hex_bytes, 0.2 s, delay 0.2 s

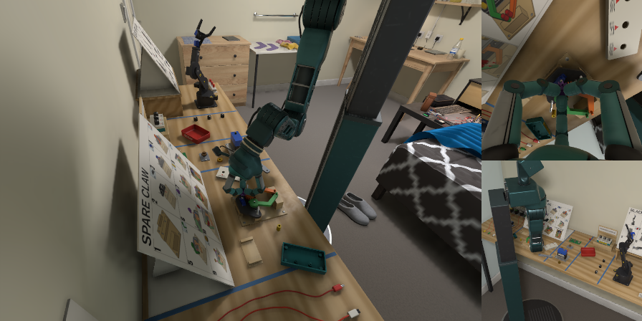R 29 497 448, -1 100 0, 84 1 54, 8, tips 0 -11 135, 11 6 136, -11 6 136. Base. Camera 565, 3 64 77, 100 -5 0

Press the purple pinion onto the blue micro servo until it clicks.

7FF7ED81B7ED7EA7FFFFF800800800800800800800800800800800800
